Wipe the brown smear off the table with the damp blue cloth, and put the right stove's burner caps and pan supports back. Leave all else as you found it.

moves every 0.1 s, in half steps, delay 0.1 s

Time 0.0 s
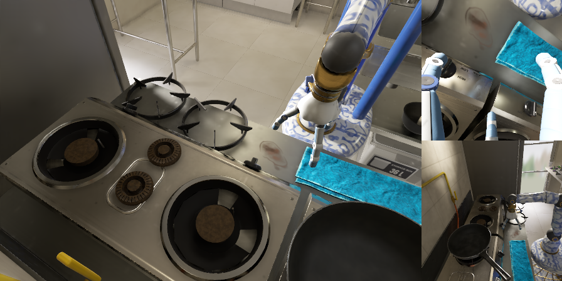C551 R560634362500600501588501452142t500418647i571541647m429541647e603572431

hold
R502502501500510500500t500506500i495497500m505497500
R504504500500524500500t500512500i490494500m510494500
R506504501500534500500t500511500i490494500m510494500
R508506502500536500500t500509499i491495499m509495499
R511508501500536500500t500506500i491495500m509495500
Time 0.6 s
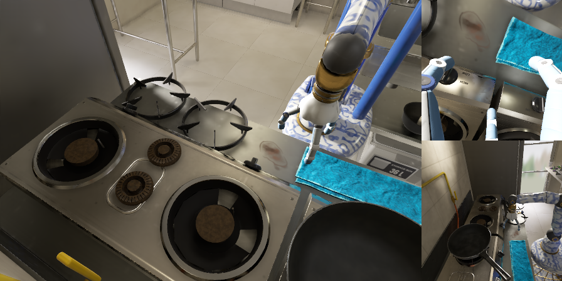C551 R561635362500600501577501436124t500430647i561535647m439535647e603572432

R512512502500536500500t500505500i496498500m504498500
R514512503500536500500t500506500i496498500m504498500
R515512502498536499500t500501500i499499500m501499500
R517514503498536499500t500503501i488493500m512493500
R517516503500536500500t500499500i498499500m502499500
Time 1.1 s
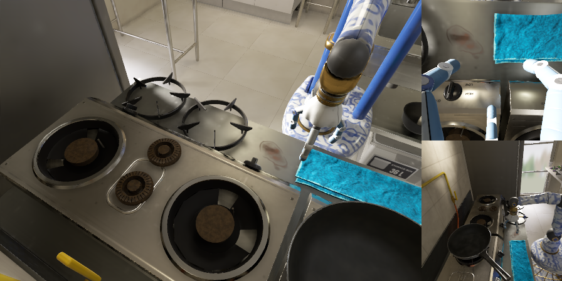C551 R565639363500600500548500412106t500437647i552530647m448530647e605572434

R519516504501536498500t500502500
R517516503501536498500t500503500
R516516504500536500500t500503500
R516516504500536500500
R519514504500536500500
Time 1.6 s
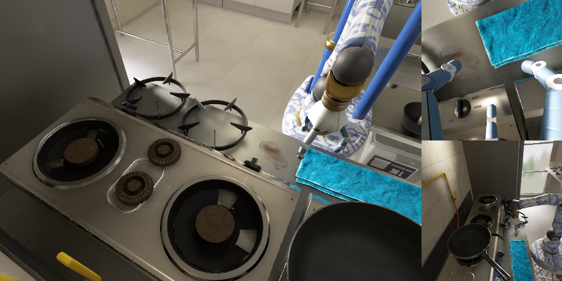C551 R570643364500600501519501402103t500440647i552530647m448530647e606572435

R517514503500536500500
R517514503500536500500
R514514503500536500500
R512512502498536499500
R512510502498536499500
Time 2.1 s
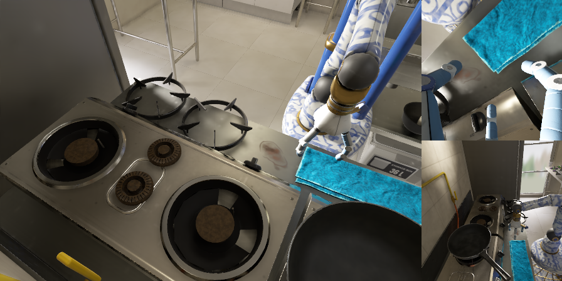C551 R574647364500600500485500401103t500440647i552530647m448530647e608572437

R512510502500536500500
R511508501500536500500
R508508502501536498500
R506506501501536498500
R504504500500536500500
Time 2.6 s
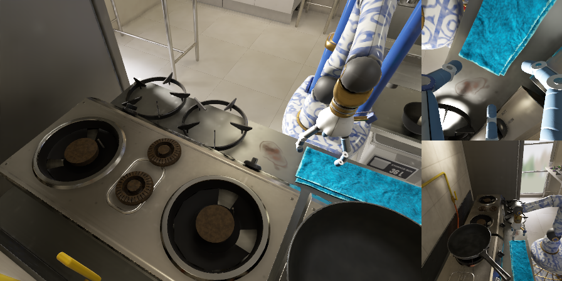C551 R577649365500600501452501412103t500440647i552530647m448530647e609572438

R504502500500536500500
R503502502500526500500
hold
hold
hold
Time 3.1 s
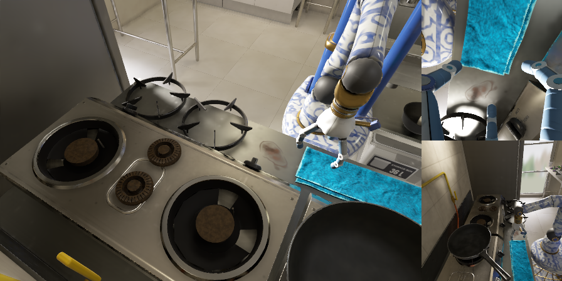C551 R578650365500600500434500425103t500440647i552530647m448530647e609572439

R507526499498492499500t500503500i498498500m502499500
R515556502498486499500t500509500i493496500m507496500
R520580502500482500500t500512500i490494500m510494500
R520590502500482500500i490494500m510494500
R512582502500482500500i490494500m510494500
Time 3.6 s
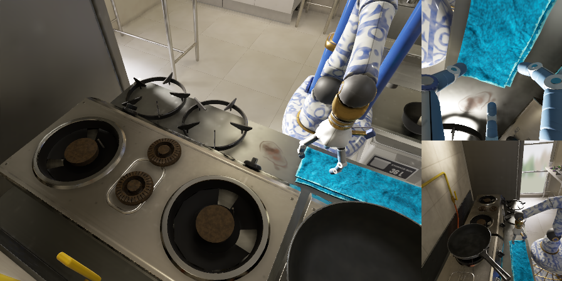C551 R581663365500600500443500418086t500450647i545526647m455526647e609572437

R508566502497482501500t500503500i490494500m510494500
R504546500497488501500t500506500i496498500m504497500
R502530501500494500500t500505500i495498500m505497500
R500516500t500505500i497498500
R500512500t500505500
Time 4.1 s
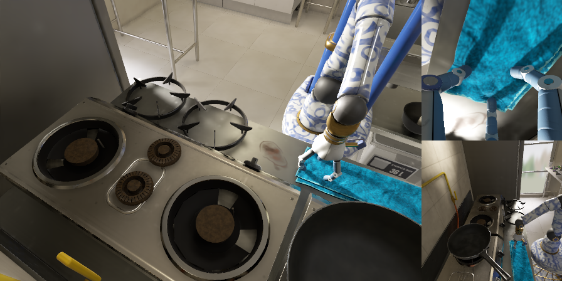C551 R583676366500600500452500412068t500456647i535521647m464521646e606572432

Rt500505500
Rt500501500m501500500
Rt500511498i486492497m514492497
Rt500520495i475486491m525486492
R500508500t500527491i468481485m532482486
R498502499t500523492i473484486m527485487
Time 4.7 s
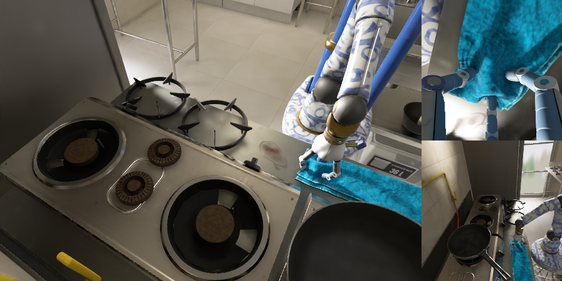C551 R583676366500600500452500412042t500468645i524514644m476514644e606572432

Rt500517494i482489491m518490491
Rt500513496i483492493m516492493
Rt500514495i483492491m517492491
Rt500516493i481491489m519491489
R500500500t500519491i478489487m522490487
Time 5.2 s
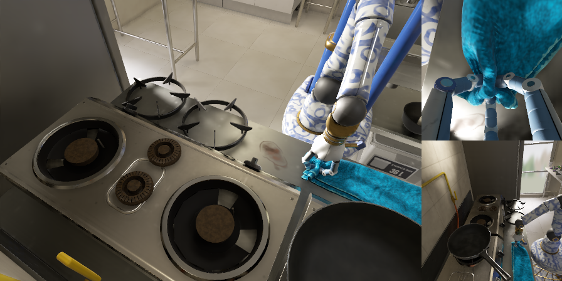C551 R583677366500600500452500412011t500483643i510504640m489504640e606572432

Rm522489487
Rt500519490i477488486m523489486
Rt500520490i477488485m524488485
Rt500520489i476488484m524488484
hold
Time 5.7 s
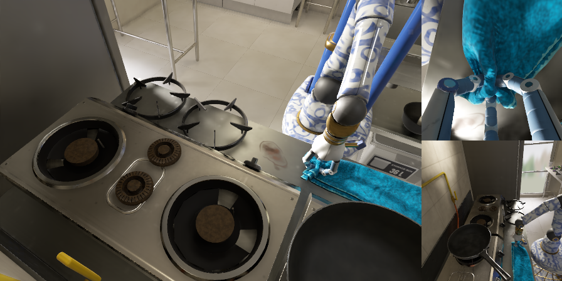C551 R583676366500600500452500412010t500484644i510505642m489505643e606572432

Rt500520488i475487482
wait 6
R469504501
R440504500
R419504500
R412506501
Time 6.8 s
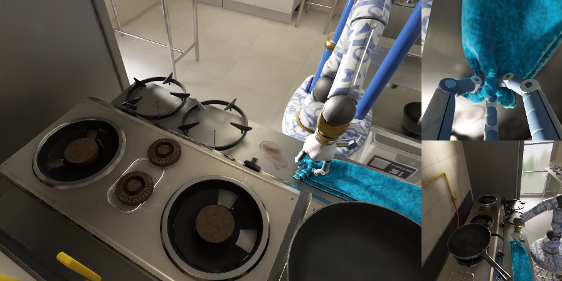C551 R575676366501600500452500412009t500485644i510505643m489505643e604572431

R410506509
R410506518
R413506531
R416506539
R418506543
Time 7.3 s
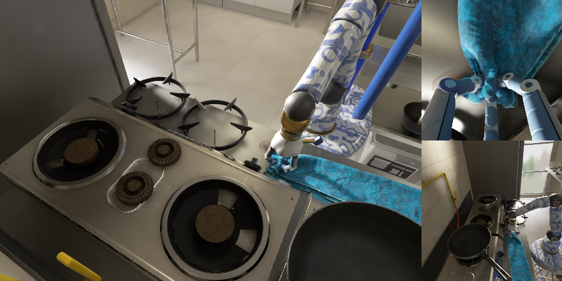C551 R552677370501600500452500412009t500485644i510505643m489505643e597574426

R420506544
R432506547
R452506544501500503500
R494506531
R533506514
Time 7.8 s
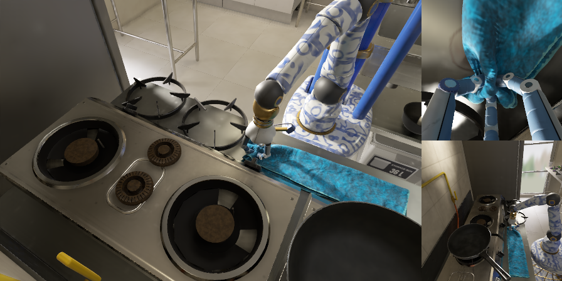C551 R536677381501600499452500412009t500485644i510505643m489505643e591574425

R562506492
R577506470
R581506459
R579506462
R565506486499500497500
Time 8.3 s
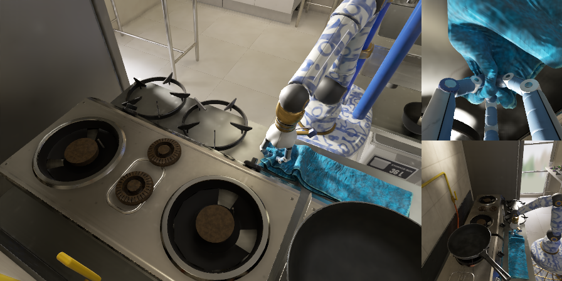C551 R555677375499600500452500412009t500485644i510505643m489505643e600573430

R546506512
R503506531
R461506540
R431506544
R423506543
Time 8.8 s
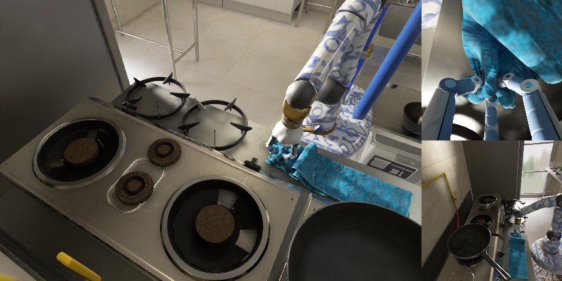C551 R554677381500600499452499412009t500485644i510505643m489505643e603572433

R427506544
R437506542
R476506539
R517506530
R553506505
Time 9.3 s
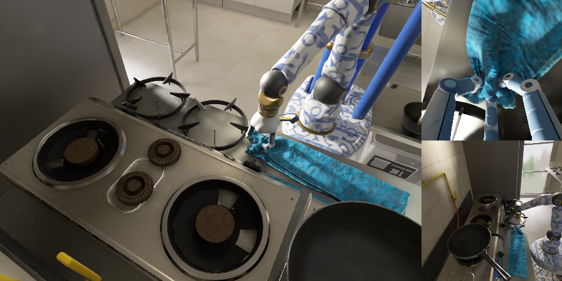C551 R541677392501600499452500412009t500485644i510505643m489505643e598573432

R572506474
R581506459
R582506457
R579504453
R577502449
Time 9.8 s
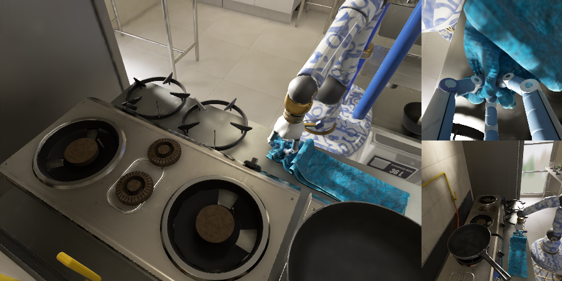C551 R562676383500600500452500412009t500485644i510505643m489505643e607572437

R574500446
R572498442
R570496441m525487482
R572496442
R575496448
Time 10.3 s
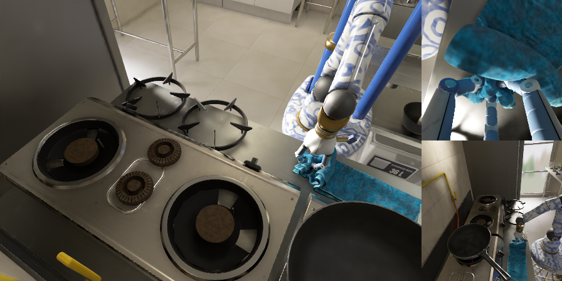C551 R579676369499600500452500412009t500485644i510505643m489505643e607572435

R577498454
R579500458
R577500461
R568500469
R552500477
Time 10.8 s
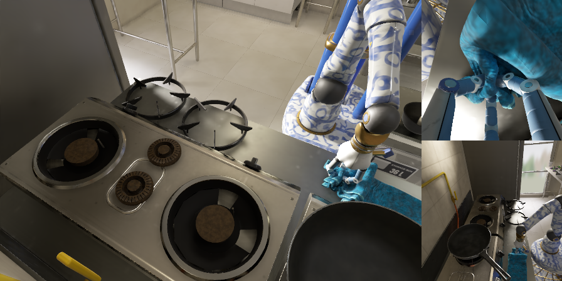C551 R600675357499600500452500412009t500485644i510505643m489505643e606573429

R527500488
R507498495
hold
hold
hold
Rt500519489i476487483m524487483
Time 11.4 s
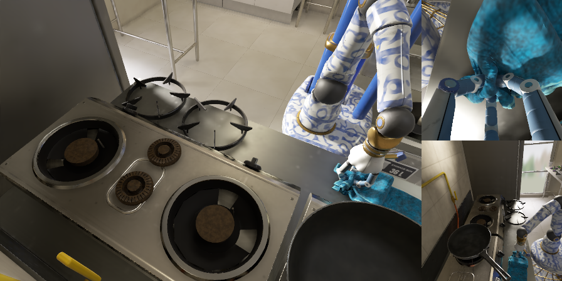C551 R605675355500600499452499412009t500485644i510505643m489505643e606573426

Rt500507496i488494493m512494493
R500498500t500476504i519512505m482512505
Rt500458504i544526505m459525505
Rt500451501i545527503m456527503
Rt500464498i538522498m461523498
Rt500477496i525515494m473516494
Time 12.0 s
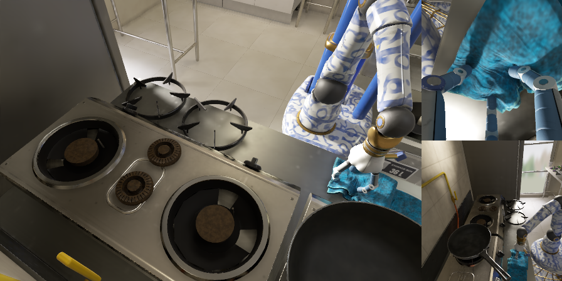C551 R605675355500600499452499412095t500441648i547527649m453527649e606573427

R500500500t500487496i517510494m487508496
R500490500t500500499i507504497m500500499
R500482500t500506501i497498501m506497501
R500478500t500507502i493496503m506497502
R500476500501498498500
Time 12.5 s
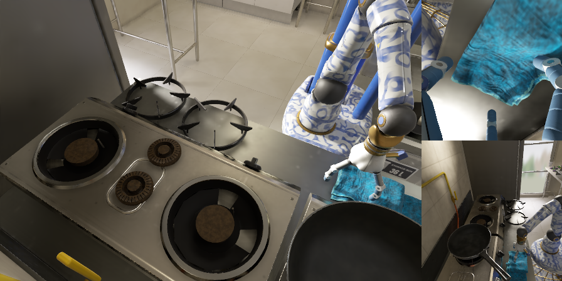C551 R605672355500600499452499412126t500431646i564537644m440535645e606573428

R500472500501488498500i496497502
R496464502500478500500m501499500
R486440508499476502500i499499500
R473420515500476500500
R450430531502474501500
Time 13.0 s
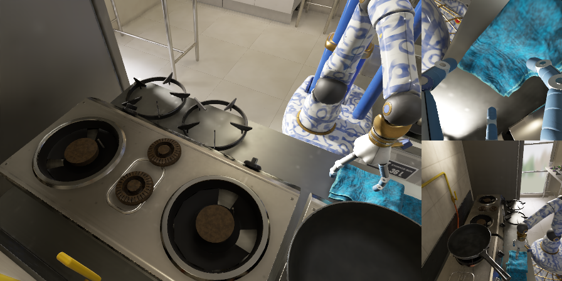C551 R604663355500600499464499407118t500433647i559533647m442534646e608572433

R425454547502474501500
R411478555500476500500
R406494557500476500500
R405500559502474501500
R405502559501474503500
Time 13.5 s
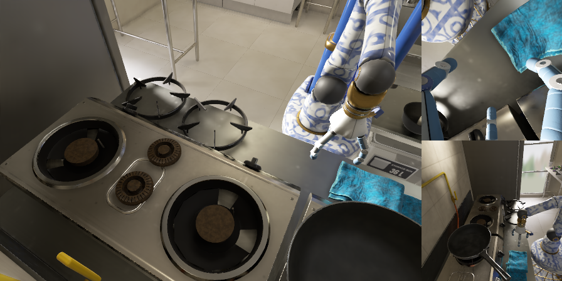C551 R585652367501600499487499401118t500433647i558533646m442533646e612572443

R405502559501476503500
R405502559502476504500
R405500559502476504500
R404500560502476501500
R404502560502474501500
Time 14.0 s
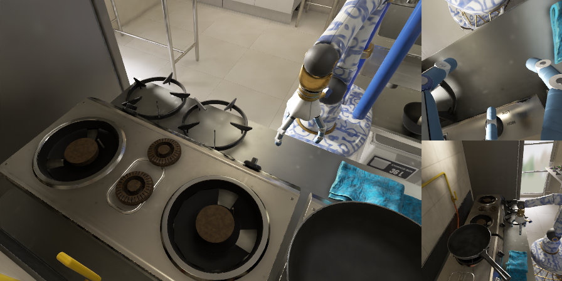C551 R559652383501600499511499401118t500433647i558533646m442533646e611572444

R403502558501474503500
R405502559501476503500
R405502559502476504500
R405502559502474504500
R408502556501474503500
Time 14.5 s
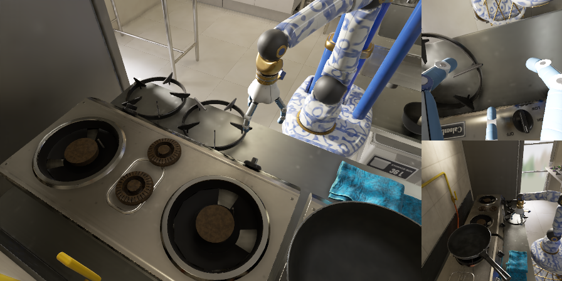C551 R531652401501600500536499407118t500433647i558533646m442533646e601572436

R426502545502476501500
R446500534502478501500
R471500518501486503500
hold
hold
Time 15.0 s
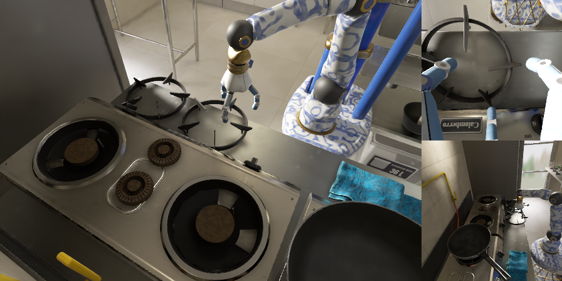C551 R517652410501600500553499415118t500433647i558533646m442533646e594573432

hold
hold
R500496500
R500486500e499486502
R500476500e499472502
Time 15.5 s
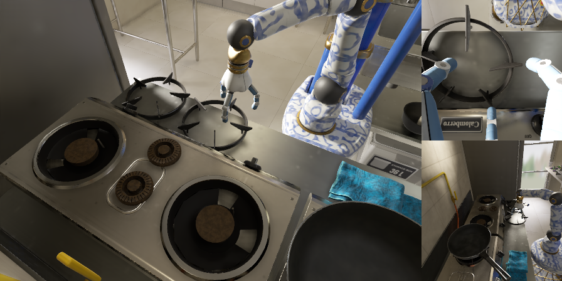C551 R517650410500600500553500415118t500433647i558533646m442533646e594572432

R500466500e497462501
R500458500e500460500
R500450500e502458501
R500446500e502458501
R500452500e500458500
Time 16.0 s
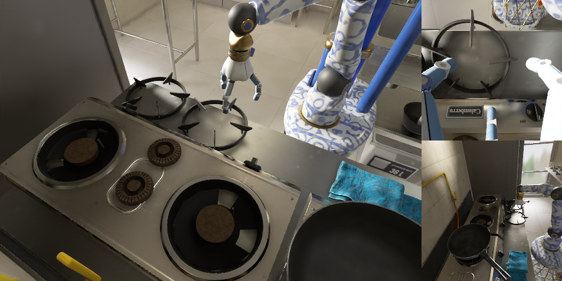C551 R517640410500600500552500415118t500433647i558533646m442533646e594564432

R500460500e500458500
R500460500e498458499
R500458500e500458500
R500456500e500458500
R500460500e500458500
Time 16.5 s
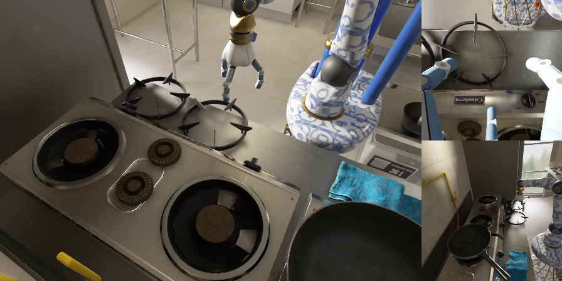C551 R517628410500600500552500415118t500433647i558533646m442533646e594552432

R500460500e500458500
R500456500e500458500
R500458500e500458500
R500460500e500458500
R500458500e500458500
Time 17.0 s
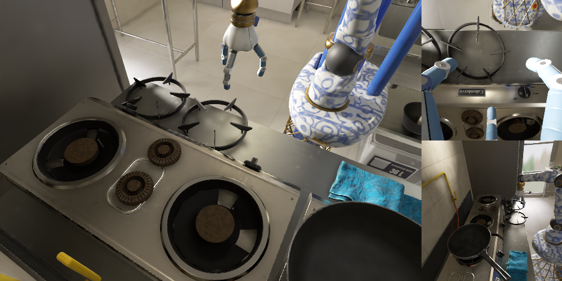C551 R517617410500600500552500415118t500433647i558533646m442533646e594541432

R500458500e500458500
R500460500e500458500
R500458500e500458500
R500456500e500458500
R500458500e500458500
